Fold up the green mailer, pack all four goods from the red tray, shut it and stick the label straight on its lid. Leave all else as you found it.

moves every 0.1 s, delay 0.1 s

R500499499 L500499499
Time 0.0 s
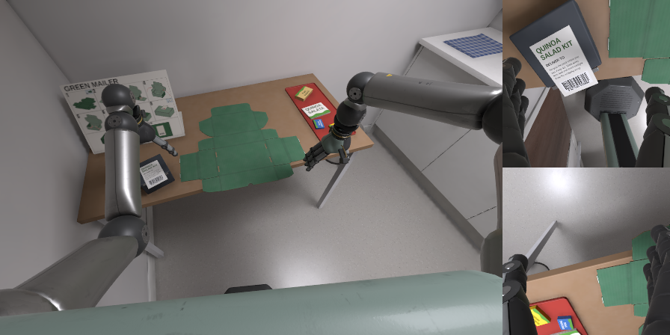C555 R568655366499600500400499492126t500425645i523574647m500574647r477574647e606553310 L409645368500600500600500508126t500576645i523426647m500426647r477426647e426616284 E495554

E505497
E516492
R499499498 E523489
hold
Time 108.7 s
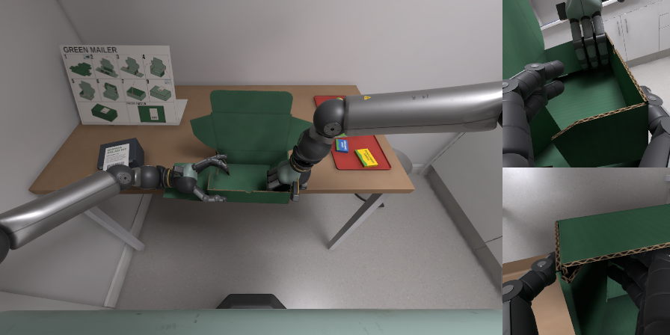C552 R522642338479597508402479504047t500466645i523531646m500531647r477530646e601542309 L475633342600504499497538408076t500561645i523468647m500468647r477420640e374592276 E500552

Rt500516497i500493499m500492499r500493499
Rt500513497m500494499
R498500501500500500500
R501501501497500501500t500519494i500492498m500493498r500492498
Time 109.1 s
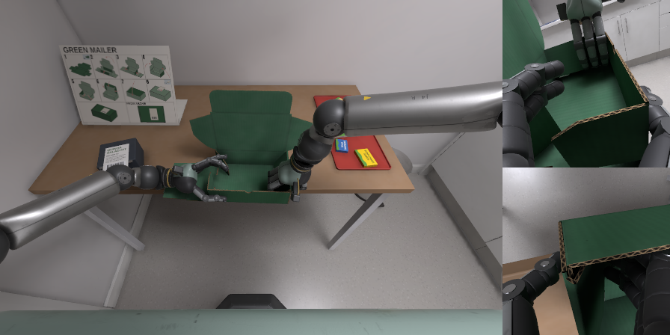C552 R522642338480598508402479504037t500471644i523526646m500526646r477525646e600542310 L475633342600504499497538408076t500561645i523468647m500468647r477420640e373592276 E500552

R506503502494499503500t500530488i500487496m500487496r500487496
R509503502495499506500t500531487i500486496m500487496r500486496
R508502502498499509500t500528488i500486497m500486497r500485496
R505499502500500508500i500488497m500488497r500487496
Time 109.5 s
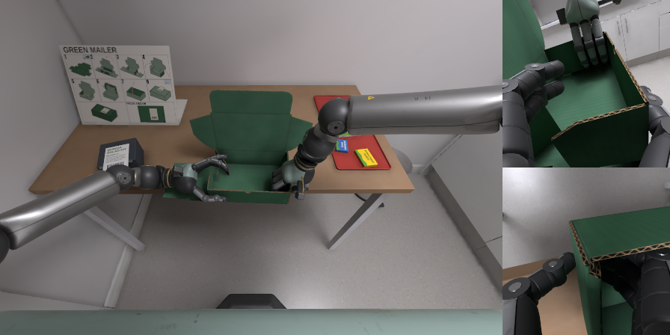C552 R526644338475597502403475505013t500485640i523516643m500517643r477516644e606544306 L475633342600504499497538408076t500561645i523468647m500468647r477420640e374592276 E500552

R503498501501500505500t500520491i500487497m500487497r500486496
R502499501t500520491i500486496m500486496r500485495
R502499501r500485495
R502499501500500501500t500521490i500486495m500486495r500485494e501497499
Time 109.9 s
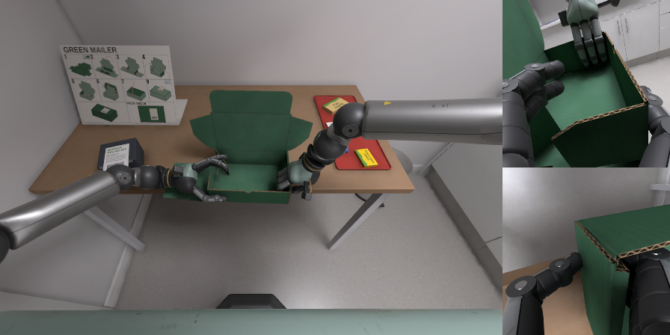C552 R527644339469595503405469504006t500489641i523513644m500513644r477513644e609546304 L475633342600504499497538408076t500561645i523468647m500468647r477420640e374592276 E500552

R502499501500500502500m500486494r500484494
R503500500
R503500500500500501500t500521489i500486495m500486495r500484494
R502500500500500501500t500521489i500485494m500485494r500484493
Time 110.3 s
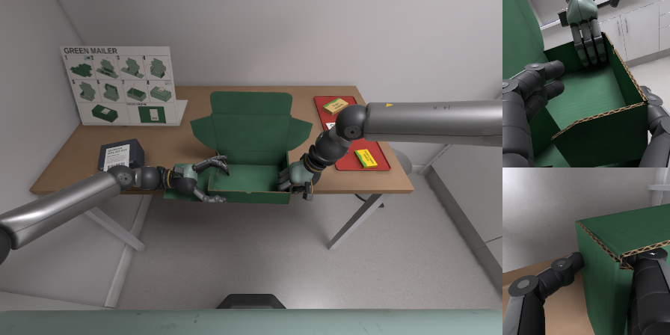C552 R527645339467594503406467504004t500491641i523512645m500512644r477512645e610546303 L475634342600504499497539408076t500561645i523468647m500468647r477420640e374593276 E500552

hold
hold
R502499499500500499500 L499505496
Rm500485494r500483493 L499495496t500496500i500501499m500501499r500522507
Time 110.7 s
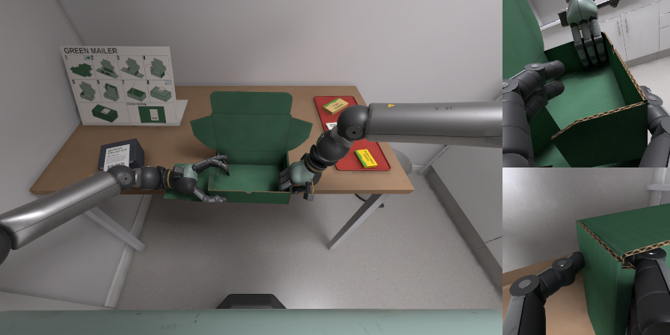C552 R527645339466594503406466504003t500491641i523511645m500512645r477512645e610546303 L475634342600504499497538408076t500561645i523468647m500468647r477420640e374592276 E500552

R501499499500500498500 L500485497t500484501i500507498m500507498r500527507
R501498498500500498500 L501476498t500467498i500517496m500517496r500532504
R500498497500500498500 L503471500499501500500t500458494i500522495m500522495r500530501
R500498497500500498500 L504473501505502502500r500521500
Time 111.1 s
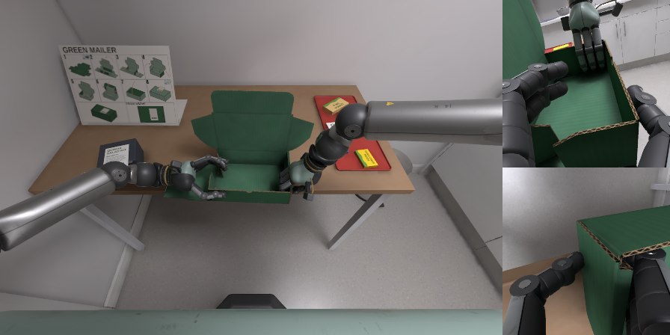C553 R528644338469595503405469504003t500490642i523512645m500511645r477510645e609545303 L475626341600505498497531405045t500542645i523479644m500479644r477451647e371590273 E500552

Ri500484493r500486493 L505482503509503504500t500471490i500520496m500521496r500523497
L504492503508503503500t500478491i500520496m500520496r500521496
Lt500508505i500490505m500490505r500499500
R500500499 Lt500511507i500486506m500488505r500495502
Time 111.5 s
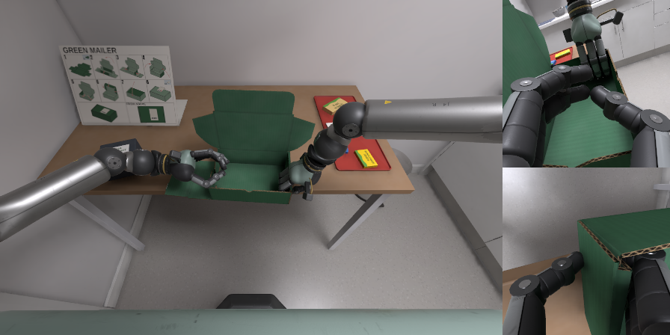C553 R528644338471596503404471504003t500490642i523511645m500511645r477510645e609544303 L477621342599509495492540409000t500511638i523502640m500498642r477478644e371587276 E500552

R500499499 Lt500507507i500489506m500493504r500496503
Lt500501503i500500502m500501502r500503501
L501499499t500497501r500505500
R500499499 L501497499504500500500t500495500i500505500m500505500r500505500
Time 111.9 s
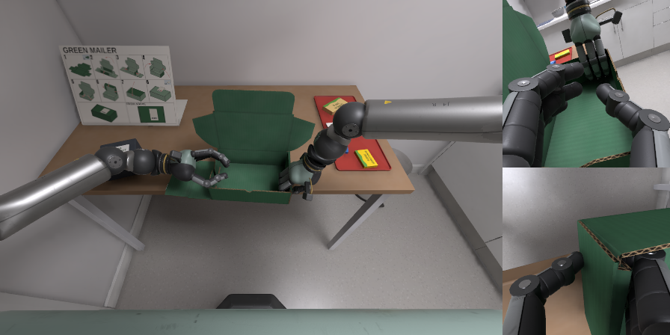C553 R528644338471596503404471504003t500490642i523511645m500511645r477510645e609544303 L477621342599509495492540409013t500520645i523489647m500489647r477474647e371587276 E500552

R498499498 L502494499508500501500t500495500i500505500m500506500r500505500
L502493498510501501500t500495500i500505500r500505500
L503493498510501501500t500495500r500505500
Rt500520489i500484492r500485492 L505493501512502503500t500495500r500505500
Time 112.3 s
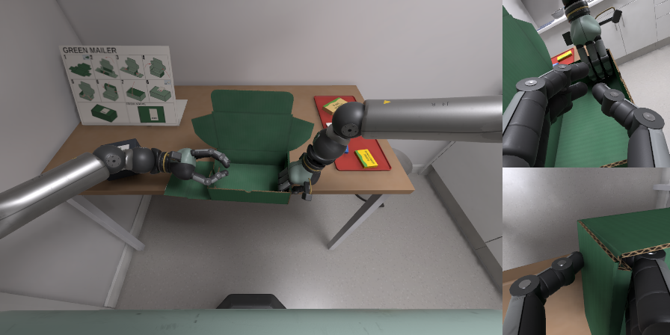C553 R527644337471596503404471504003t500490642i523511645m500511645r477510645e608544303 L477618342599510495491550414002t500514645i523495647m500495647r477479647e370585276 E500552

L507494504514503505500t500495500r500505500
L508494505516504506500t500495500r500505500
L509494505516504506500t500495500r500505500
L509494505516504506500t500495500r500505500
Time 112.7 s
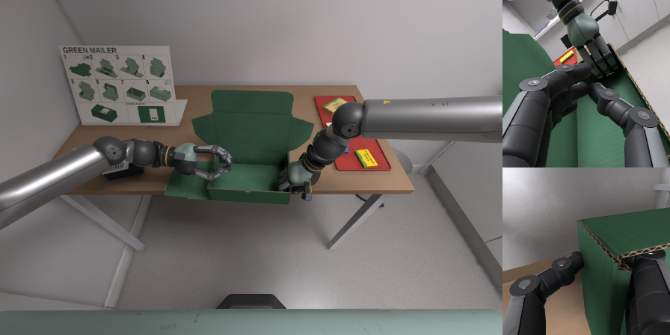C553 R527644337471596503404471504003t500490642i523511645m500511645r477510645e608544303 L480616344598518494483567428000t500510645i523496647m500495647r477485647e371581281 E500552

L508494505516504506500t500500499i500496500m500497499r500506500
L511495505516504507500t500503499i500494500m500496499r500503500
L515495506516504507500
L521496506516504506500
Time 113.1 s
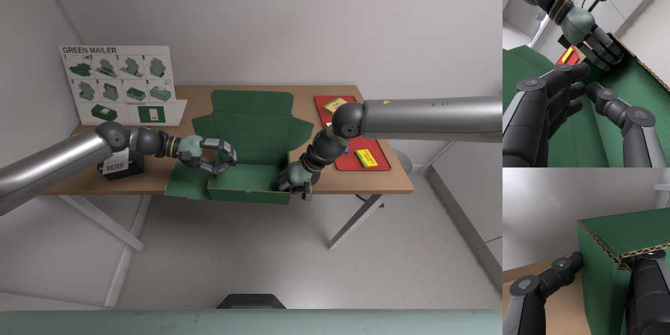C553 R527644337471596503404471504003t500490642i523511645m500511645r477510645e608544303 L485614346596529494472580447001t500510645i523492646m500491647r477490647e374577287 E500552

L526498507516504506500
L530499507516504506500
L533499507516504506500e519493522
L533499507516503506500
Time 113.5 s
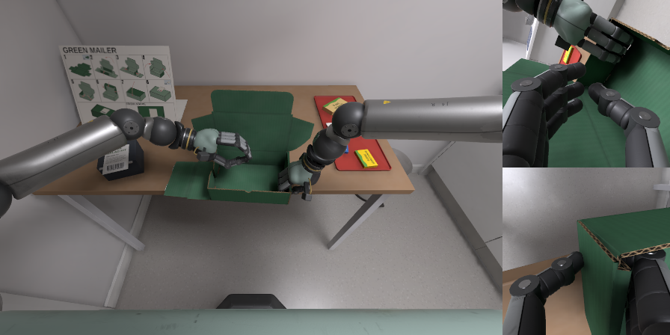C553 R527644337471596503404471504003t500490642i523511645m500511645r477510645e608544303 L496614350592538496462587469004t500512645i523490647m500490647r477490647e381575295 E500552

L533499507516503507500
Rt500520490r500484492 L535499507517504507500
L535499507516504506500
L538502505512503504500
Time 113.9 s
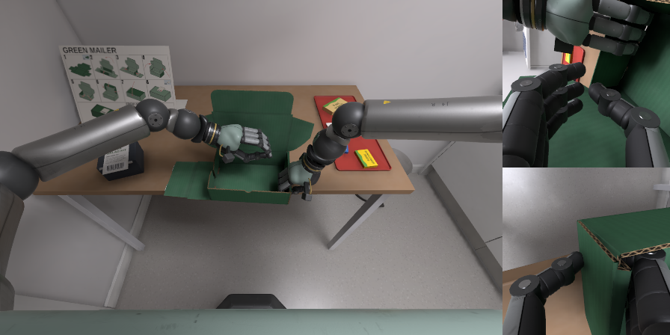C553 R527644337471596503404471504003t500490642i523511645m500511645r477510645e608544303 L511614353588547501453588493004t500512645i523490647m500490647r477490647e391573304 E500552

L541504504507501502500
L535509502503500501500
L524513501
L512509500
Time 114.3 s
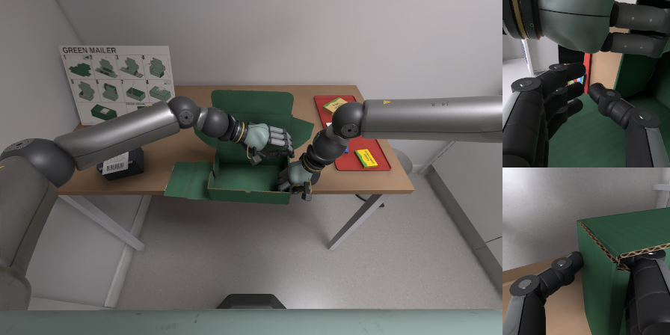C553 R527644337471596503404471504003t500490642i523511645m500511645r477510645e608544303 L526618355587550503450587502004t500512645i523490647m500490647r477490647e402576310 E500552

L503503499
hold
hold
hold
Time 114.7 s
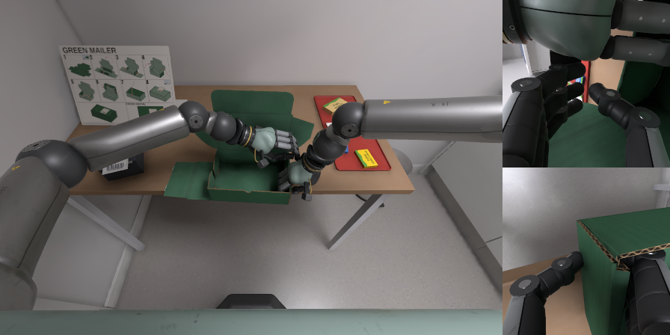C553 R527644337471596503404471504003t500490642i523511645m500511645r477510645e608544303 L528619356587550504450587502004t500512645i523490647m500490647r477490647e404576310 E500552

hold
hold
R500498499 L498498498
hold
hold
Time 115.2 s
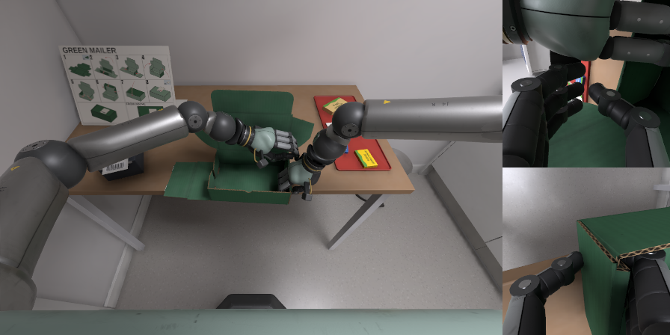C553 R527644337471596502404471504003t500490642i523511645m500511645r477510645e608544303 L528619355587550504450587502004t500512645i523490647m500490647r477490647e403576310 E500552

hold
Rt500517492m500487494r500485492 L499504499
R500500499t500513495i500487494m500490495r500487493 L498510499
Rt500510497i500489495m500491496r500489494 L498513499e502502500
R499500499t500508498i500490496m500493497r500490495 L498512499
